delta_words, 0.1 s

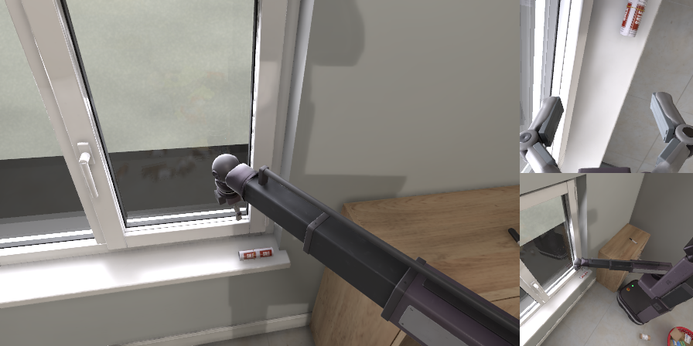R -43 710 729, 8 97 22, 48 16 -86, 70. Camera 960, 3 61 79, 100 -5 0

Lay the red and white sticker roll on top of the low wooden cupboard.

R right 37 down 4 away 9 tipnear 5 cw 7 tipleft 2
